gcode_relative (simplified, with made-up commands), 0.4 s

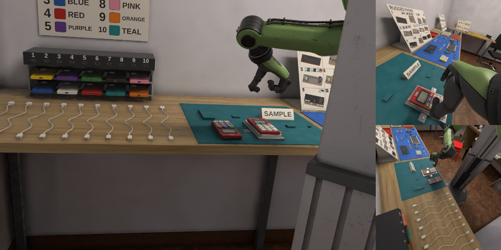R 243 -433 130, 25 -23 -94, -69 -72 -1, 31, tips 16 15 107, 16 79 108, 7 43 74, -10 40 66. Base. Camera -171 565 355, 54 -78 -31, -80 -59 7

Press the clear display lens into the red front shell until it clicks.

M2
